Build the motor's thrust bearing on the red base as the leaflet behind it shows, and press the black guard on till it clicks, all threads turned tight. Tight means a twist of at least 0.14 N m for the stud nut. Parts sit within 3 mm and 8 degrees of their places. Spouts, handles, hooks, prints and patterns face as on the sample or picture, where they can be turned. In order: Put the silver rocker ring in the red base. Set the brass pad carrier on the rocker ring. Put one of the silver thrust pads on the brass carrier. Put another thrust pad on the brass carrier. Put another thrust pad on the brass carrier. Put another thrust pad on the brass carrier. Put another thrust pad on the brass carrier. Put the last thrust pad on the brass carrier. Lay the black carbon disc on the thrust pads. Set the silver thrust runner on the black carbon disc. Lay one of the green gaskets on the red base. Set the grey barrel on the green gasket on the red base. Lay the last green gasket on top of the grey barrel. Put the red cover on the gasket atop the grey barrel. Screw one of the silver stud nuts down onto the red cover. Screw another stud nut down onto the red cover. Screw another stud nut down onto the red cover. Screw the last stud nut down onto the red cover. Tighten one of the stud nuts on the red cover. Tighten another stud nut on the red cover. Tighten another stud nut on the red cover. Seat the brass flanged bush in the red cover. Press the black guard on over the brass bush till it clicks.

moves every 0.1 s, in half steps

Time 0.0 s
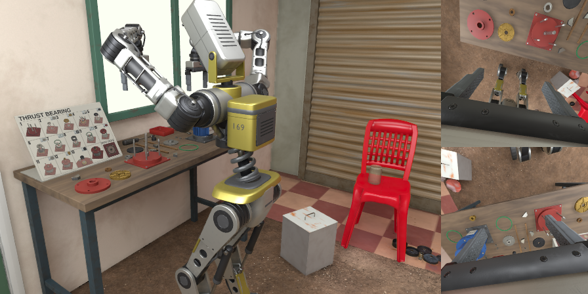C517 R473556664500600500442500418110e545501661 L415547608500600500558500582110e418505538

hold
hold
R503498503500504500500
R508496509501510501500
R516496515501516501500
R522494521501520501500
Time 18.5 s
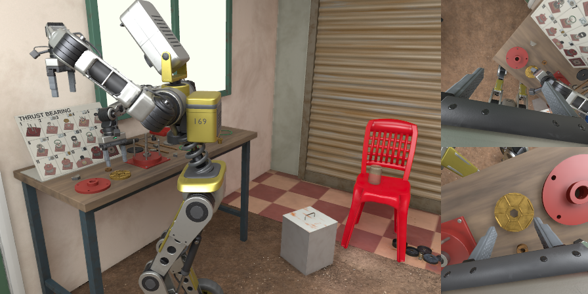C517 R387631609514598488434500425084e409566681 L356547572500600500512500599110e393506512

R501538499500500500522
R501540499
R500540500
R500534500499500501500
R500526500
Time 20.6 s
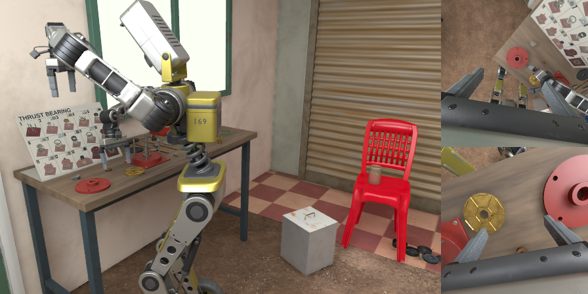C517 R388632609514598486438498422106e410567682 L356547572500600500512500599110e393506512

R525500510501438499500
R528500510501432499500
R526500511501430499500
R526500511501430501500e492488494
R525500510501430501500
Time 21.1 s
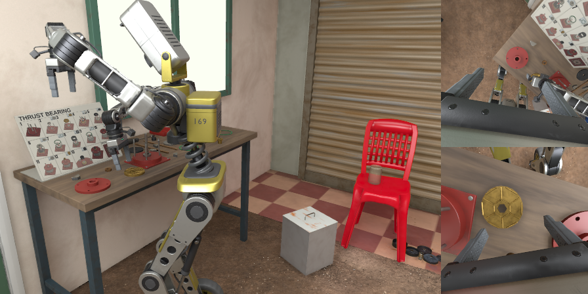C517 R395632612519598498494499400106e408566680 L356547572500600500512500599110e393506512

R525500510503430500500
R522500510501438499500
R517500509500450500500
R510500505500472500500
R504500502500490500500
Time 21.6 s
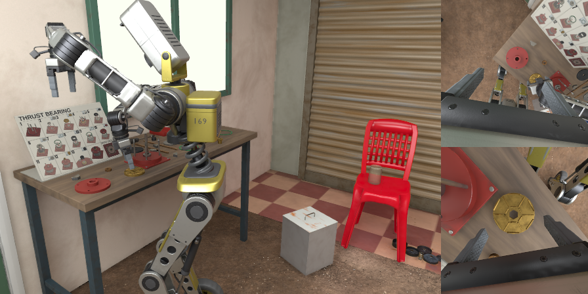C517 R400632614518598508542500409106e407564679 L356547572500600500512500599110e393506512

hold
hold
R499520499
R499538499501500501500
R500544500
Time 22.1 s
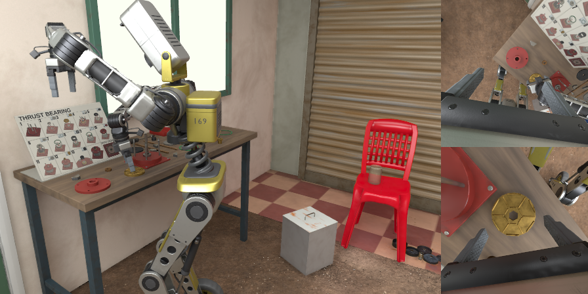C517 R400636614517598508543500410106e406567678 L356547572500600500512500599110e393506512

R499538499
R500528500
R500518500
hold
hold
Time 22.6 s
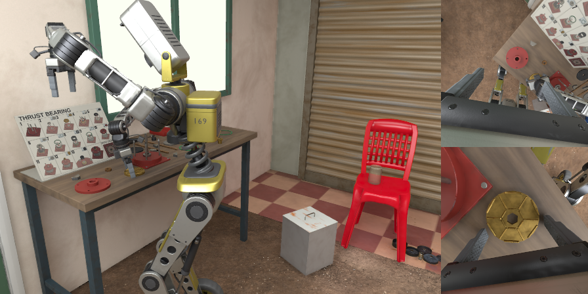C517 R400642614517598508543500410105e407570677 L356547572500600500512500599110e393506512

hold
R500502500500500500472
hold
hold
hold
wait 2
